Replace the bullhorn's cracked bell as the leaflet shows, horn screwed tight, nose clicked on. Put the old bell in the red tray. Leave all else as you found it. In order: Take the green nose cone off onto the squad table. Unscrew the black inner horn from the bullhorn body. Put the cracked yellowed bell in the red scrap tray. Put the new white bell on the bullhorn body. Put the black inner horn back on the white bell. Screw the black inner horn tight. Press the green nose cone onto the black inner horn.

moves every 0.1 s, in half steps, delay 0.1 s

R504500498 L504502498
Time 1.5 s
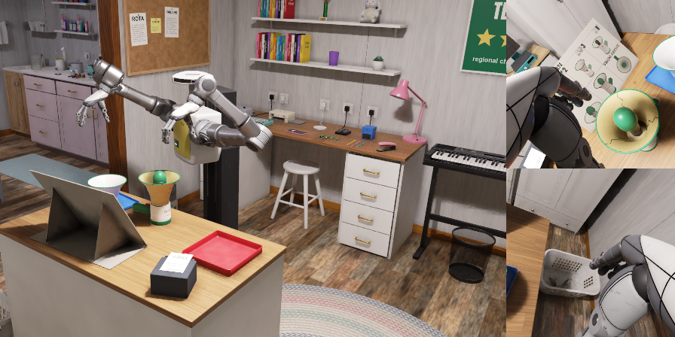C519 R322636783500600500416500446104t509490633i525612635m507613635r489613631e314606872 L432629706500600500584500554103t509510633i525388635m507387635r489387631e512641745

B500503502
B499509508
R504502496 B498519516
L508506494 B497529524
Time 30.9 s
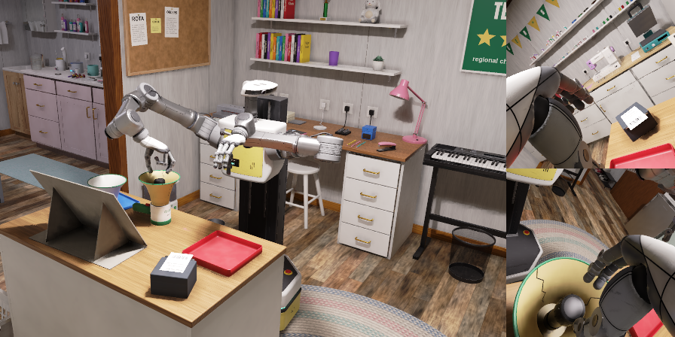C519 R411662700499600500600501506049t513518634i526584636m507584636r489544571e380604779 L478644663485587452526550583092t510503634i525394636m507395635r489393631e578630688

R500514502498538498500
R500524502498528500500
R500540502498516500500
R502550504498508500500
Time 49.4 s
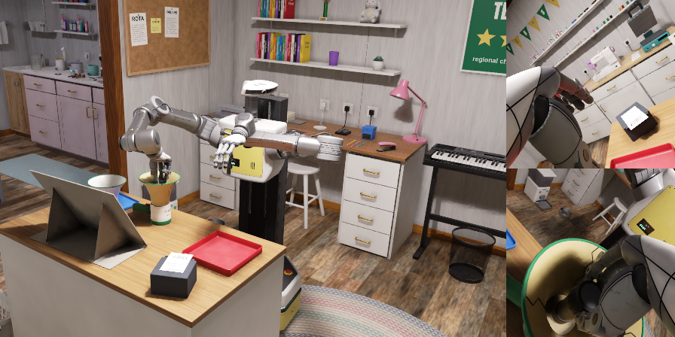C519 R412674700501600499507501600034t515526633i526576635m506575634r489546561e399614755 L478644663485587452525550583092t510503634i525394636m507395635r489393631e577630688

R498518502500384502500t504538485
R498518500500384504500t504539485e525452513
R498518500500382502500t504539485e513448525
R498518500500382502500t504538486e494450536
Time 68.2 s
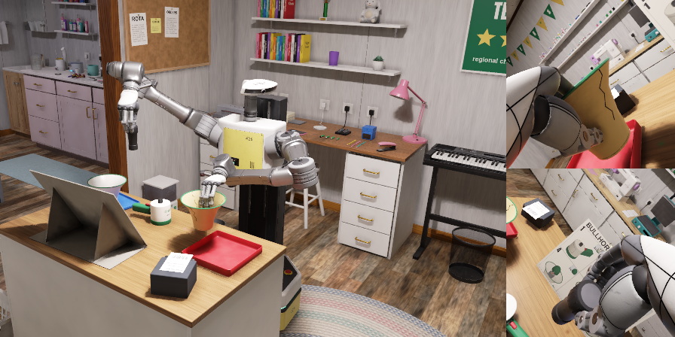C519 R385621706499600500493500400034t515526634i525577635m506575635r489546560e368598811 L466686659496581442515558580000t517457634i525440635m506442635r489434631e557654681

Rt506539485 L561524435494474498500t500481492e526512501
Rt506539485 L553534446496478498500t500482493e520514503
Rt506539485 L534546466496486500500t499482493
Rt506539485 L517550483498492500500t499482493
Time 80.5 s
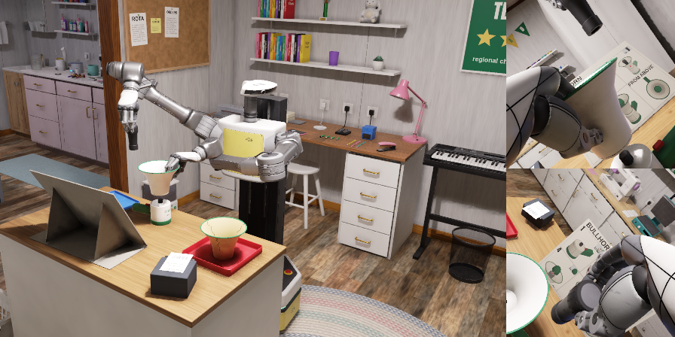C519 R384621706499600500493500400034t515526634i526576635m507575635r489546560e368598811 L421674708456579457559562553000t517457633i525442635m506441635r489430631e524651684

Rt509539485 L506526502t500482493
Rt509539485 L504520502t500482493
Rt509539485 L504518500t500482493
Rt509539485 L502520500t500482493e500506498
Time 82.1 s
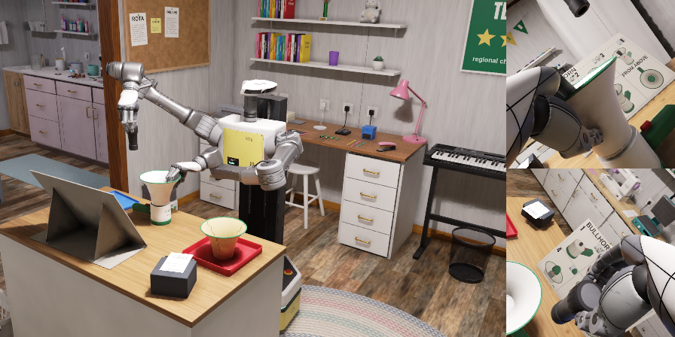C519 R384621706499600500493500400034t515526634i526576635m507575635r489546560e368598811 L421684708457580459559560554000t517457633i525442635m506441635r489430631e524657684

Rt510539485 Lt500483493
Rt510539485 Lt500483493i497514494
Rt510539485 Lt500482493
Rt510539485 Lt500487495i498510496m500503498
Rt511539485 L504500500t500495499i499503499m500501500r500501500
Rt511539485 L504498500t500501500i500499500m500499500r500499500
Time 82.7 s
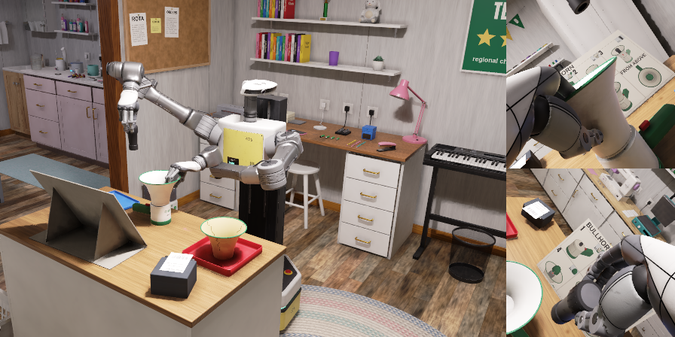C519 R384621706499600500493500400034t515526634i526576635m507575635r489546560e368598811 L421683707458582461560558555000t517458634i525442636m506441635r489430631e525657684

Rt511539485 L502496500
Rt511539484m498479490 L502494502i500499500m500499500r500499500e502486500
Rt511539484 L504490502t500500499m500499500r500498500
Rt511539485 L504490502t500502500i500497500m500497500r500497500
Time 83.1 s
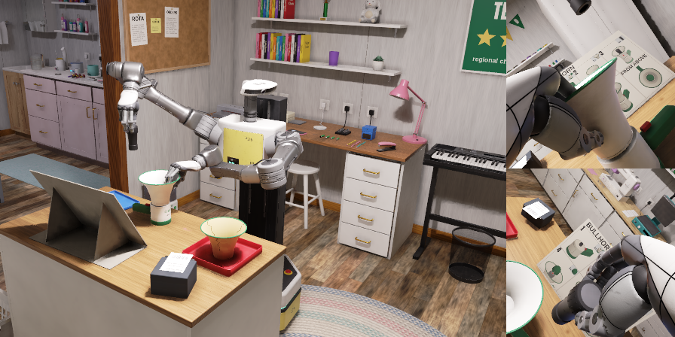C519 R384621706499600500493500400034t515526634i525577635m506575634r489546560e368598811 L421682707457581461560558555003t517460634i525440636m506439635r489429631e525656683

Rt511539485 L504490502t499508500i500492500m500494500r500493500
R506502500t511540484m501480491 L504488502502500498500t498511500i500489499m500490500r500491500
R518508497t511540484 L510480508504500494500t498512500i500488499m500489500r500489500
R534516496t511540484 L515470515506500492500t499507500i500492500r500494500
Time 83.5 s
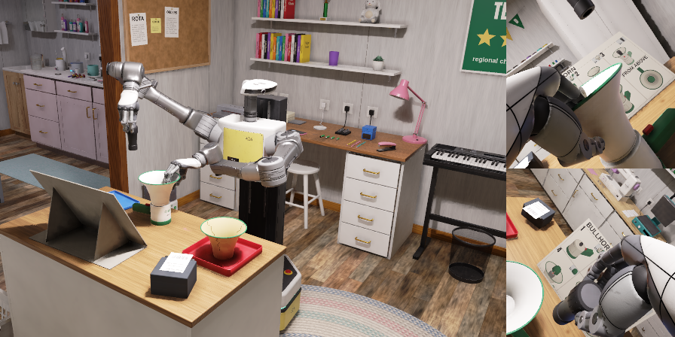C519 R385621706499600500493500400034t515526634i525577635m505575634r489546560e368598811 L421680708458582461560557556021t515469634i525431635m507431635r489420631e525654683

R554526493t511540485 L521460519508500492500r500498500e506456500
R571536487t511540485 L525454521506500492500r500501500e508452500
R585548484t511540485 L531440527r500502500e506446504
R589558482t511540485 L535432530502500498500r500503500e510444504
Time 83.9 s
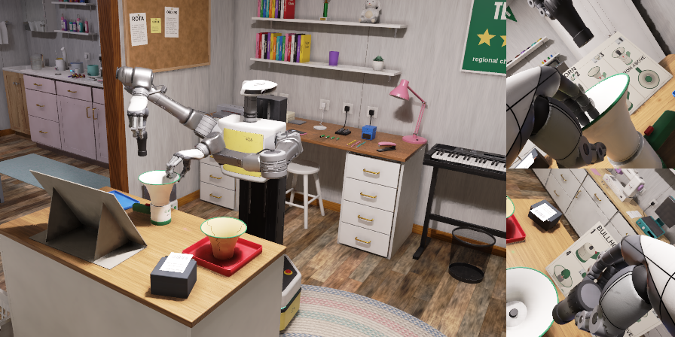C519 R398629703499600500493500400034t515526634i525577635m506575634r489546560e370597807 L426670712463586465563551558032t515474634i525425635m507425635r489417631e526644684

R579570486t511540484 L539438520502498498500r500503500e518446505
R560578491t511540484 L542450500500494498500r500503500
R538580494t511540484 L549464472500488500500r500503500
R522572497t511540484e497512486 L557474447500482500500
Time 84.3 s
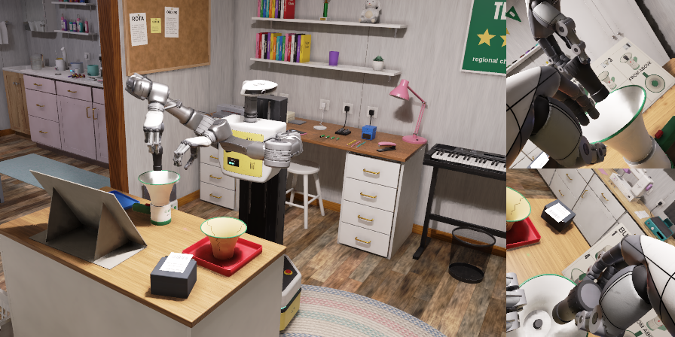C519 R411644700499600500493500400034t515526634i525577635m506575634r489546560e371598801 L435658712465587464561550561032t515474634i525425635m507425635r489421631e532635684

R512556499t511540484e496510492 L567478429500478500500r500503500
R506538502t511540484e496508494 L574478421500476500500
R504520502t511540484 L576476417500476500500
Rt511540484 L576476417498476498500e586486506
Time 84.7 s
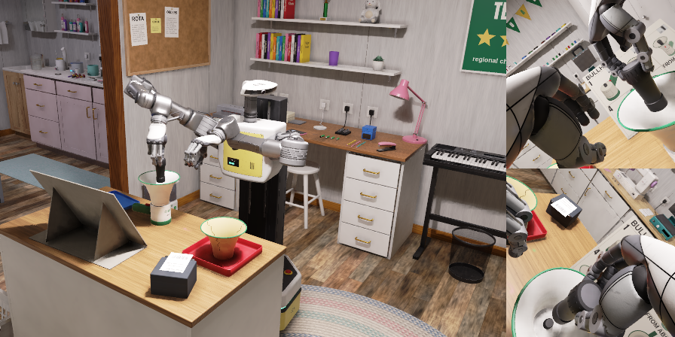C519 R412653700499600500493500400034t515526634i525577635m506575634r489546560e371599800 L447654698470587460552550569032t515474634i525425635m507425635r489424631e544634683

Rt511540484 L574476417498476500500e584486510
Rt511540484 L574478417500474500500e582488512
Rt511540484 L574478417500474500500e575492514
Rt511540484 L572478421498476500500e569494515
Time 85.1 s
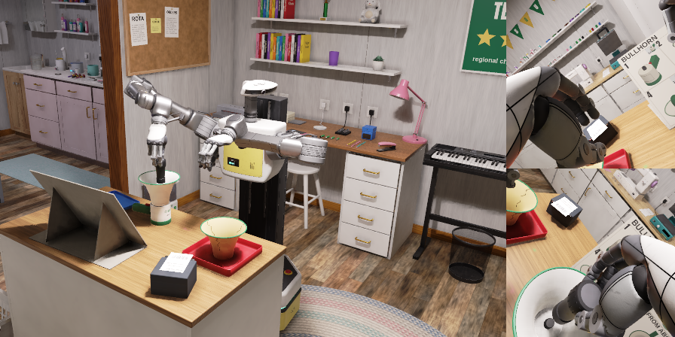C519 R413653700499600500493500400034t515526634i525577635m506575634r489546560e371600800 L463649680477587456539550577032t515474634i525425635m507425635r489424631e563631684

Rt511540484 L565478429498480500500e559492517
Rt510540484 L555484440498482498500
Rt510540484 L540488456500486500500
Rt510540484 L525492471500490500500
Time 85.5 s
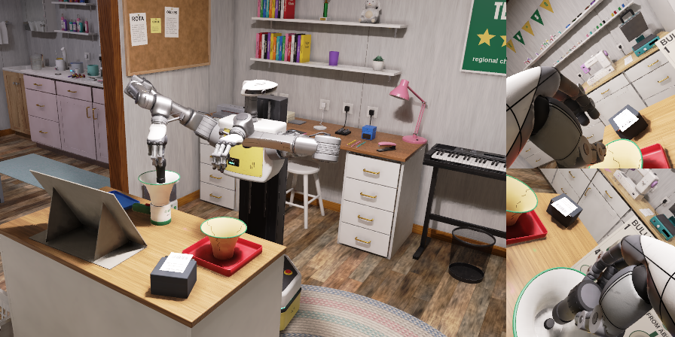C519 R413653700499600500493500400034t515526634i525577635m506575634r489546560e371599800 L476645666484587453528550582032t515474634i525425635m507425635r489424631e575630687

Rt510540484 L513496487
Rt510540484
Rt510540484
Rt510540484
Rt510540484
Rt510540484
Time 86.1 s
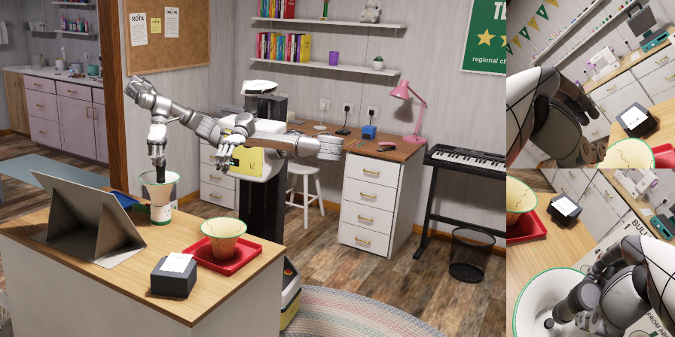C519 R413653700499600500493500400034t515526634i525577635m506575634r489546560e371600800 L478644663485587452526550583032t515474634i525425635m507425635r489424631e578630688

R498502504t510540484 L500500504
Rt510540484
Rt510540484
R500500502t510540484
Rt510540484
Rt510540484
R500510502t510540484
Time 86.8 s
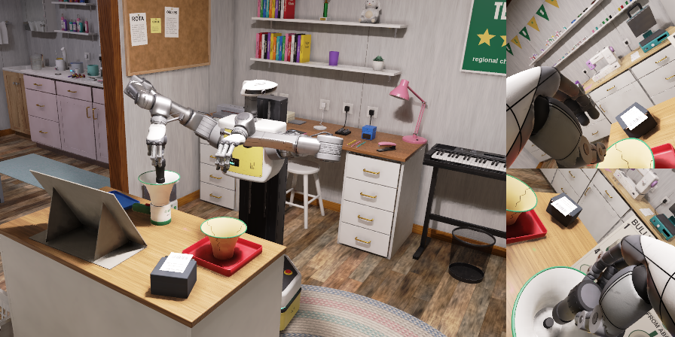C519 R412653700499600500493500400034t515526634i525577635m506575634r489546560e370600800 L478644663485587452526550583032t515474634i525425635m507425635r489424631e578630688

R498526502t510540484
R496546502t510540484
R496562504t510540484 L500502502
R496566504t510540484
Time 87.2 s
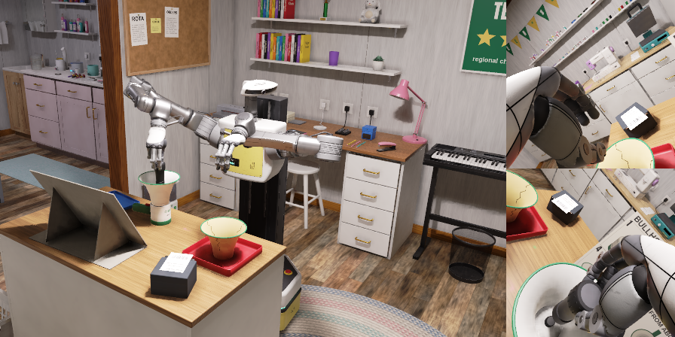C519 R412658700499600500493500400034t515526634i525577635m506575634r489546560e369601800 L478644663485587452526550583032t515474634i525425635m507425635r489424631e578630688

R498560502t510540484
R500546502t510540484e498510492
R502534502t510540484
R502524502t510540484
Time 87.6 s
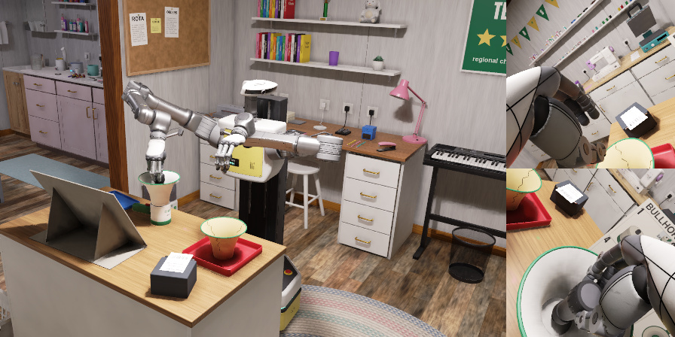C519 R411671700499600500493500400034t515526634i525577635m506575634r489546560e368605798 L478644663485587452526550583032t515474634i525425635m507425635r489424631e578630688

R502522502t510540484
R500516502t510540484
Rt510540485
R498510502500500500500t510540484
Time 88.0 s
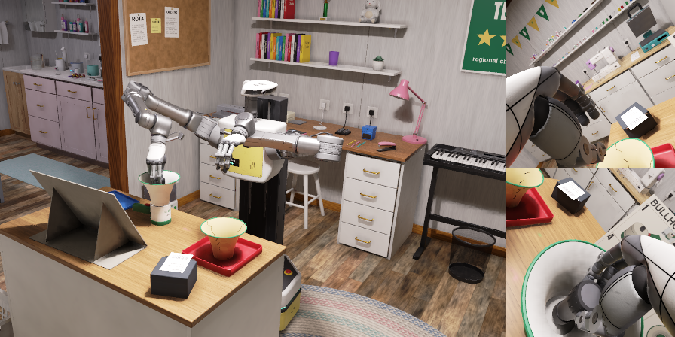C519 R411673700500600500493500400034t515526634i525577635m506575634r489546560e368606797 L478644663485587452526550583032t515474634i525425635m507425635r489424631e578630688

Rt510540484
Rt510540485m500480492
R498510502500510500500t510540485
R500510502500526500500t510540484
R500510502502550500500t510540484
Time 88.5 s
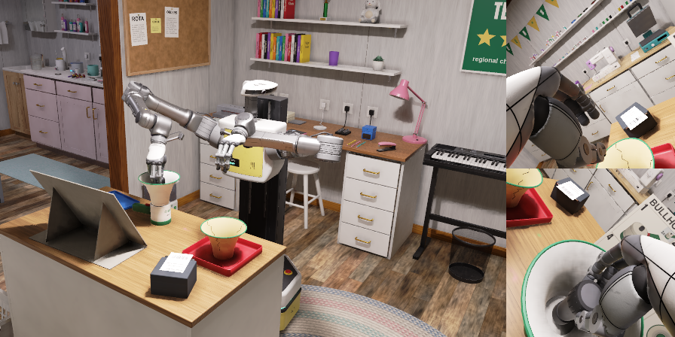C519 R411673700500600500491499400034t514526634i525576635m506575634r489546560e368606797 L478644663485587452526550583032t515474634i525425635m507425635r489424631e578630688

R500512502502576500500t510540484
R500512502502596502500t510540484e573448437
R500512502502606502500t510540485e586454424
R500514500502612502500t510540485e588470416
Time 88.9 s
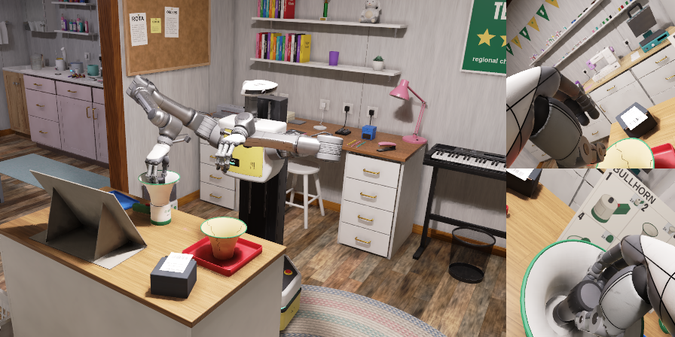C519 R411673700501600500446500416034t514526634i525576635m506575634r489546560e377597790 L478644663485587452526550583032t515474634i525425635m507425635r489424631e578630688

R498514502502612502500t510540485e584488414
R498514502502612502500t504540485m500482494e578504416
R498516502502612502500t504540484e568518421
R498516502502612502500t505540484e558532425
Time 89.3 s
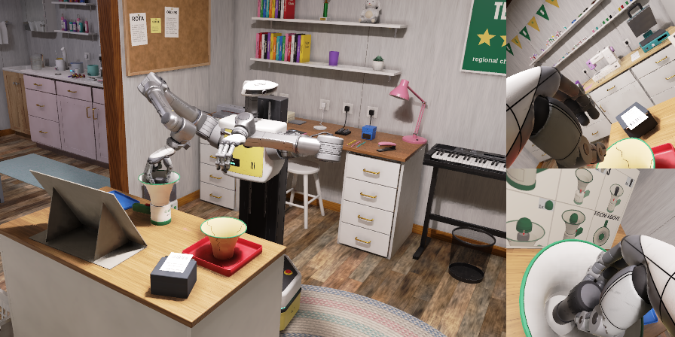C519 R412673700501600500402501479034t514525634i525576635m506574634r489546560e393593775 L478644663485587452526550583032t515474634i525425635m507425635r489424631e578630688

R496518502502610500500t505540484e545542432
R496518502502610500500t504540484m500482493
R496518502502610500500t505540484
R496518502502610500500t504540484
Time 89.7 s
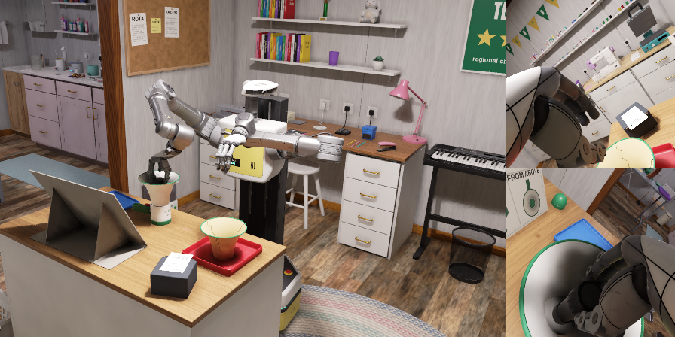C519 R412674700500600500423500563034t514525634i525576635m506575634r489546560e404602759 L478644663485587452526550583032t515474634i525425635m507425635r489424631e578630688

R494518502500610500500t504540484
R494516502500610500500t504540484
R494516504500612500500t504540485e470550489
R494516504500612498500t504540485e460540502
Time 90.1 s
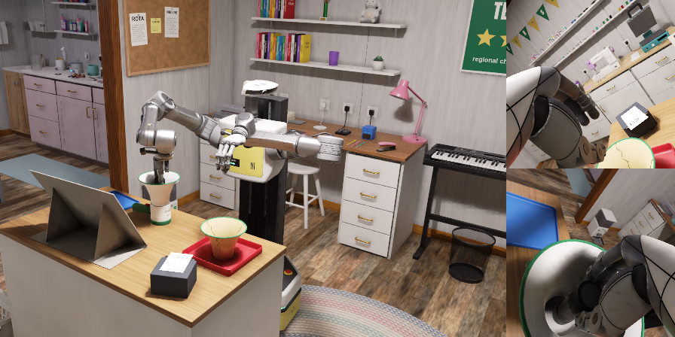C519 R412674700500600500490500599034t514525634i525576635m506575634r489546560e400612755 L478644663485587452526550583032t515474634i525425635m507425635r489424631e578630688

R494516504500612498500t504540485e449528518
R494516504500610498500t504540484
R494516504500612498500t504540484
R494516506500612498500t504540485
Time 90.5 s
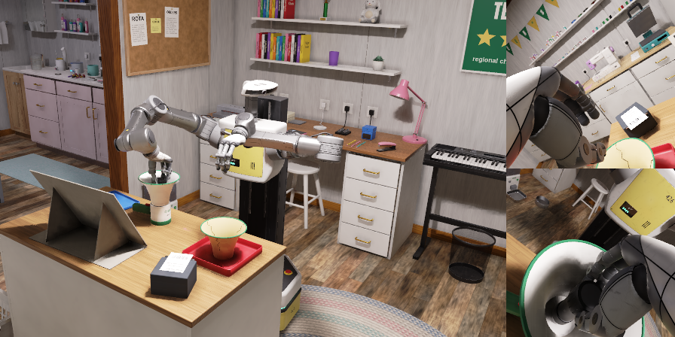C519 R412674699500600499555501583034t514525634i525576635m506575634r489546560e392615759 L478644663485587452526550583032t515474634i525425635m507425635r489424631e578630688

R494516506500612498500t504540485e432480575
R496516506500608498500t504540485
R496516506500604498500t504540485
R496516506500590498500t504540485
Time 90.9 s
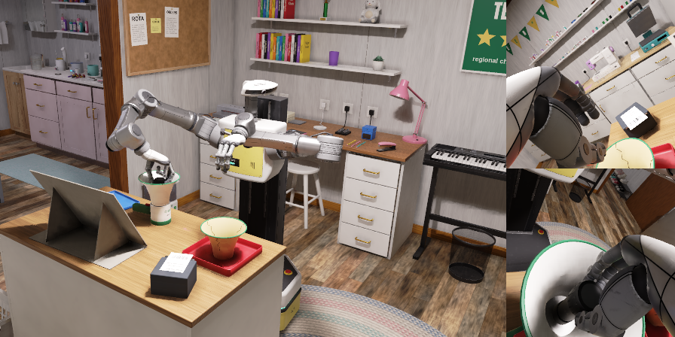C519 R412674699499600500598501520034t514525634i525576635m506575634r489546560e379610774 L478644663485587452526550583032t515474634i525425635m507425635r489424631e578630688

R496516506500568498500t504540484
R498516506500542498500t504540485
R498516506t504540485
R498516506500506500500t504540485
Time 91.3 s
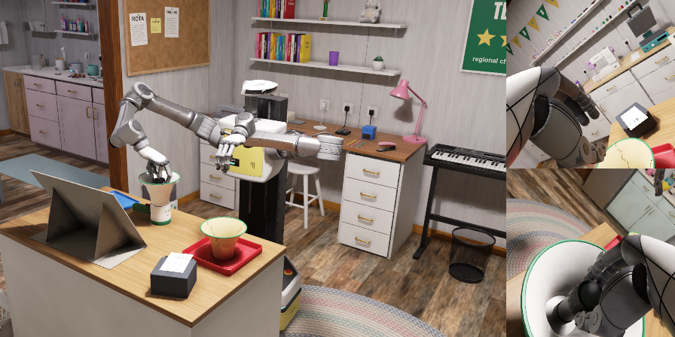C519 R411674699500600500595500468034t514525634i525576635m506575634r489546560e374605787 L478644663485587452526550583032t515474634i525425635m507425635r489424631e578630688

Rt504540484
R498516506500500500500t504540484
R498514506t502521495i499490498m500490497
R498508506t500500501i500499500m500499500
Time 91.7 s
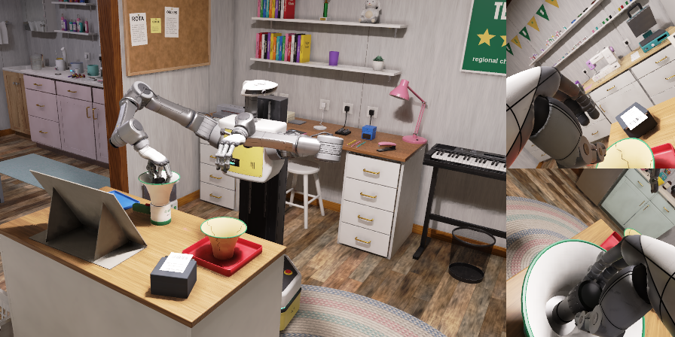C519 R411674699500600499595500468034t515526634i525576635m506575634r489546560e373605787 L478644663485587452526550583032t515474634i525425635m507425635r489424631e578630688

R498504506t500499500i500501500m500501500
R498500504
R500498504500490500500t500500499m500501500
R500498504500474500500i500501500
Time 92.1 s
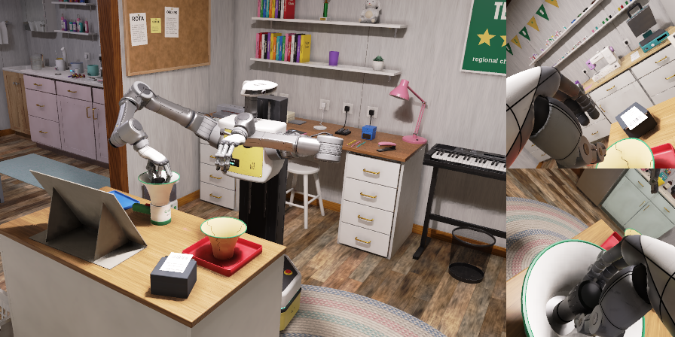C519 R411674700500600500595500468039t514523634i526579635m506577635r489546560e373605787 L478644663485587452526550583032t515474634i525425635m507425635r489424631e578630688

R500500504500450500500t499496500i500504500m500504500e520516453
R500500502500424500500t499493500i500508500m500508500r500498505
R502502500500404500500t499495500m501508500r500497507
R502502500500394502500i500503500r500498508
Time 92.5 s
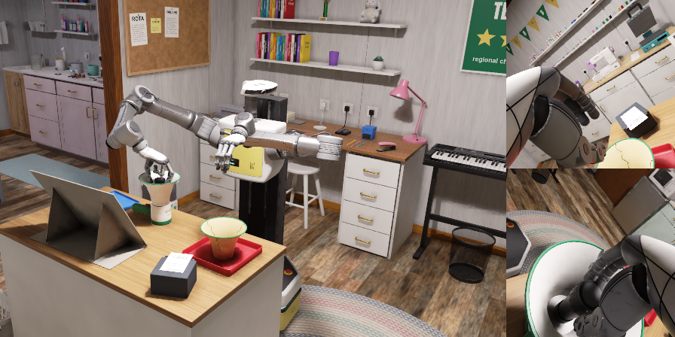C519 R411673700501600499598500519052t513518634i526586635m506585635r489544565e378610775 L478644663485587452526550583032t515474634i525425635m507425635r489424631e578630688

R504502502500392502500i500499500m500500501r500499506
R504500502502390502500i500497500m500497500e576524417
R502502504502390502500m500497500
R504500502502390504500r500500501
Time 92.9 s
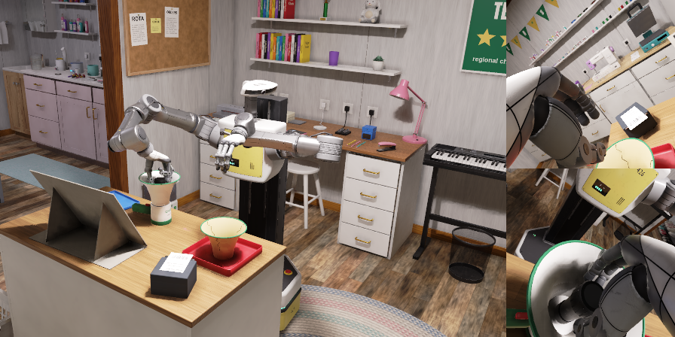C519 R411673700501600499564500577051t513517634i526585635m507584635r489543570e387614763 L478644663485587452526550583032t515474634i525425635m507425635r489424631e578630688

R502502502502390504500e572486459
R502502502502390504500t500501500
R502500504500390502500e552458492
R502500504500388502500
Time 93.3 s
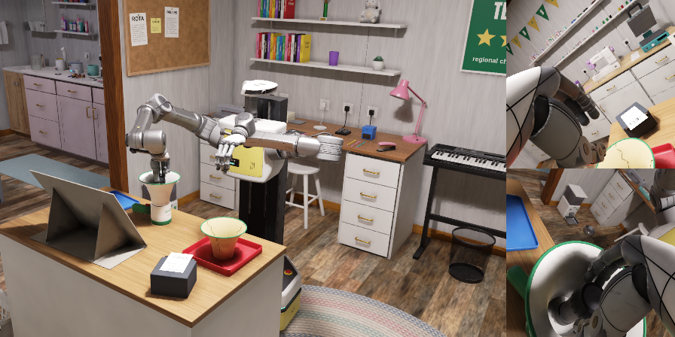C519 R411674700502600500481500598050t513518634i526584635m507583635r489543571e402609756 L478644663485587452526550583032t515474634i525425635m507425635r489424631e578630688

R500498504500390502500
R498498502498390502500
R498500502498390502500e496448538
R500500502498390502500
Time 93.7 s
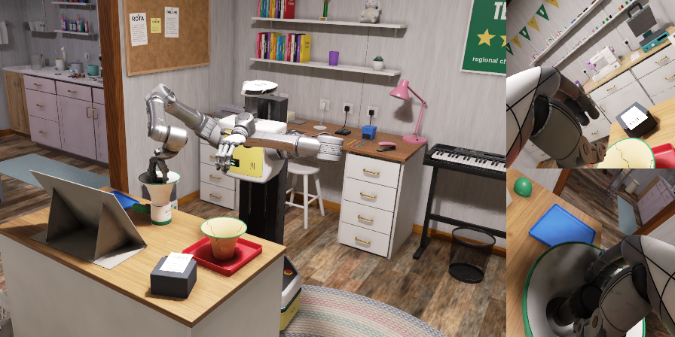C519 R411674700501600501417500556050t513518634i526584635m507583635r489543571e403599762 L478644663485587452526550583032t515474634i525425635m507425635r489424631e578630688

R500500502498388502500
R500500502498390500500
R500500504498390500500e445478567
R500498504498390500500
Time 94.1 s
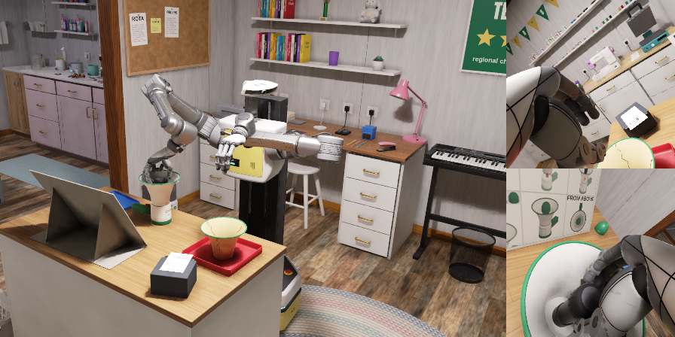C519 R411674700500600501402500481049t513518634i526584635m507583635r489543571e395593774 L478644663485587453526550583032t515474634i525425635m507425635r489424631e578630688

R500498504498388500500
R500500504498388498500e414522578
R500502504498390498500
R500500502498396498500
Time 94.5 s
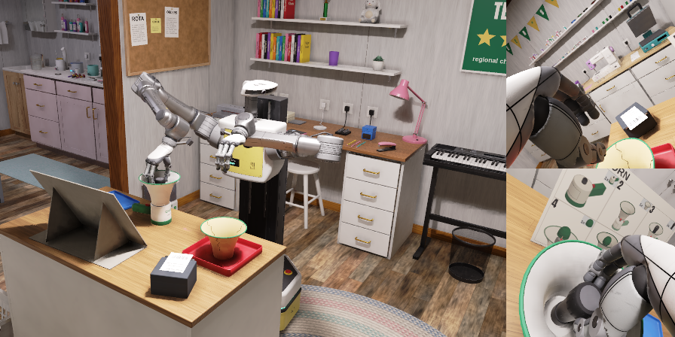C519 R411674700499600502445501417049t513518634i526584635m507583635r489543571e379596789 L478644663485587452526550583032t515474634i525425635m507425635r489424631e578630688

R500500502498412498500
R498500502496432498500
R500500502496458496500
R502498502498482496500
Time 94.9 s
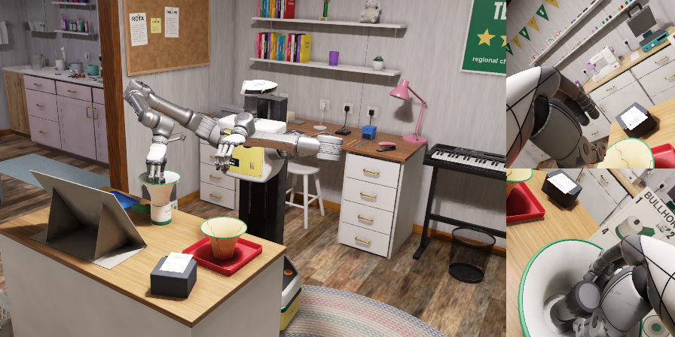C519 R411674700498600501489500401049t513518634i526584635m507583635r489543571e370604796 L478644663485587452526550583032t515474634i525425635m507425635r489424631e578630688

R502500502e500500502
hold
hold
hold
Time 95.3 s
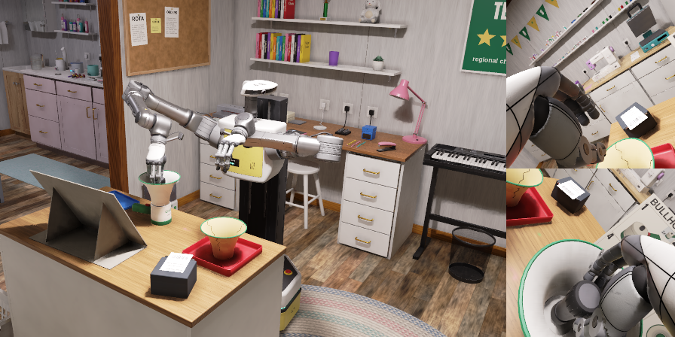C519 R411673700500600500493500400049t513518634i526584635m507583635r489543571e368605798 L478644663485587452526550583032t515474634i525425635m507425635r489424631e578630688

R504502502t500502500i500497500m500497500
R508504500t501506500i500493500m500494500
R508504500t501509500i500491500m500491500
R504504502t502510500i500490500m500490500
Rt500502500i499500500m500500499
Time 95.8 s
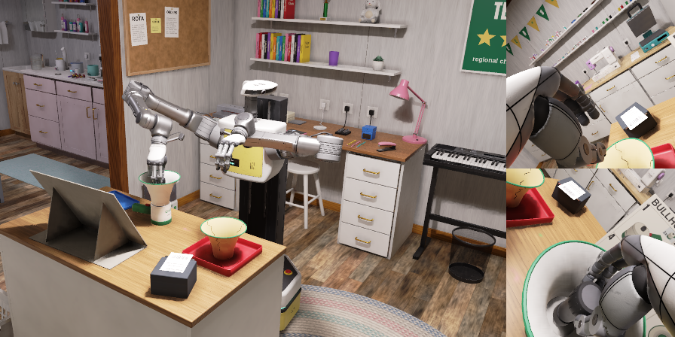C519 R412674700500600500493500400037t514522634i526576636m507576636r489543571e368605797 L478644663485587452526550583032t515474634i525425635m507425635r489424631e578630688

R500506502t501517496i499494498m500495497r500501498
R502512502t503532490i498486496m499487495r500500497
R502516502500502500500t504538486i498482495m499483494r500500497
R500518500500516500500t503536487r500500497
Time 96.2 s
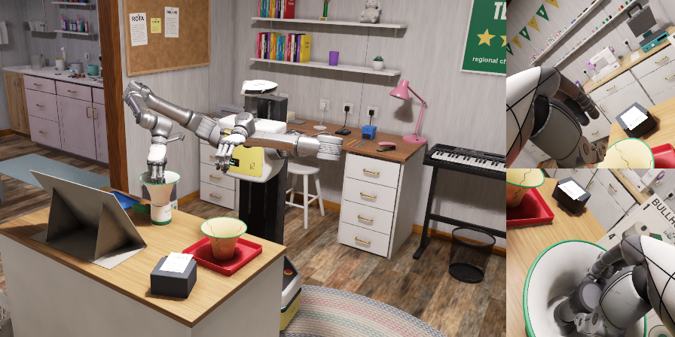C519 R412674700500600500493500400035t514525634i525576635m506576634r489544569e368605797 L478644663485587452526550583032t515474634i525425635m507425635r489424631e578630688

R500518500500536500500t504538486i498480494m500481493r500500497
R502518500502564500500t504538486r500500497
R502518500502588502500t504538486r500501497
R502518500502602502500t504539486r500501497e582454426
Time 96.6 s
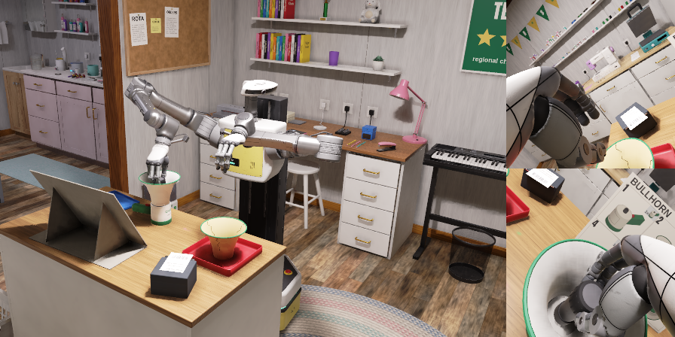C519 R412674700501600500461500408034t514525633i526575635m507575634r489544565e373601794 L478644663485587452526550583032t515474634i525425635m507425635r489424631e578630688

R502518500502608502500t504539486r500501497e590464418
R502518500502612502500t504539486e588480414
R502518500502612502500t504539486r500501498e584498414
R502518500502610502500t504539486e574512417
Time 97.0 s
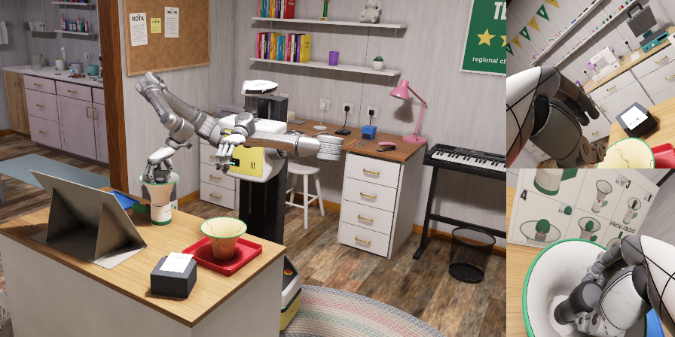C519 R412674700501600500408501461034t514525634i526575635m507576634r489545561e389593780 L478644663485587452526550583032t515474634i525425635m507425635r489424631e578630688

R502518500502612502500t504539486r500501499e564526423
R502518500502612502500t504539486e551538428
R500518500502610500500t504539486e539548436
R500518500502610500500t504539486e527554445
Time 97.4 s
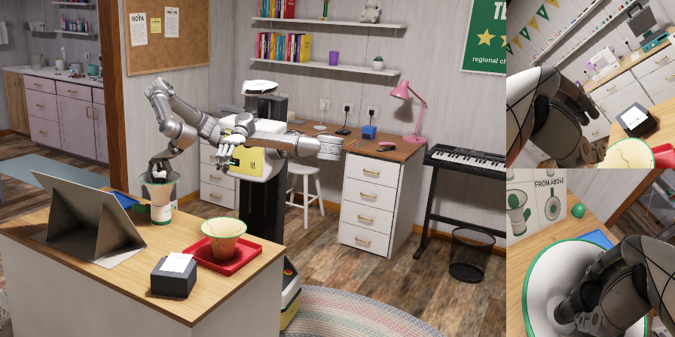C519 R412674700500600500408500538034t514525634i526575635m507576634r489546560e401596765 L478644663485587452526550583032t515474634i525425635m507425635r489424631e578630688

R500518502502610500500t504539486
R500518500500610500500t504539486
R500518500500610500500t504539485
R500518502500610498500t504538485
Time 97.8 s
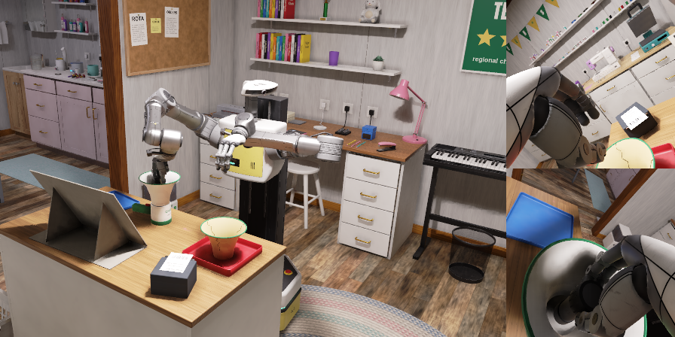C519 R412675700500600500471500596034t514525634i526576635m508576634r489546560e403609755 L478644663485587452526550583032t515474634i525425635m507425635r489424631e578630688

R500518502500610498500t504538485e466544496
R500518502500612498500t504538486
R500516502500612498500t504538486
R500516502500610498500t504539486
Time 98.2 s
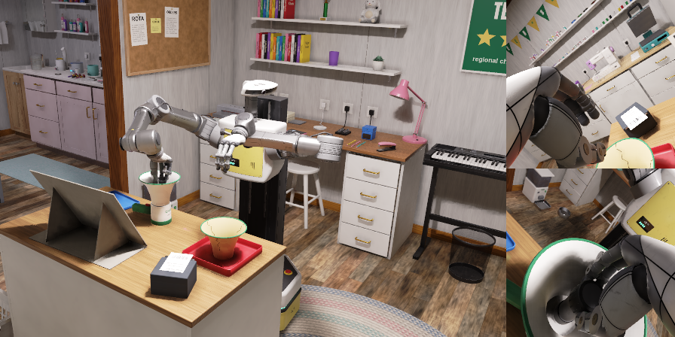C519 R412675700500600500548501588034t514525633i526575635m508576634r489546560e394615758 L478644663485587452526550583032t515474634i525425635m507425635r489424631e578630688

R500516502500610498500t504539486e433496555
R500516502500612498500t504539486e433484569
R500516502500612498500t504539486e436478579
R500516502498608498500t504539486e444472583
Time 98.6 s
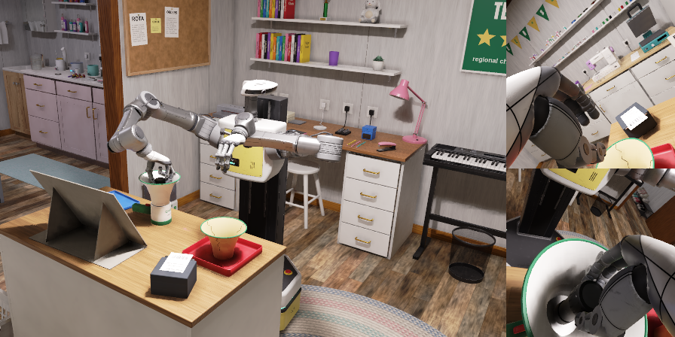C519 R412675700499600500593501538034t514525634i526575635m508575634r489546560e384612767 L478644663485587452526550583032t515474634i525425635m507425635r489424631e578630688

R500516502498600498500t504539486m498482494
R500516502498578498500t504539486
R500516502500554496500t504539486
R502516500500530498500t504539486
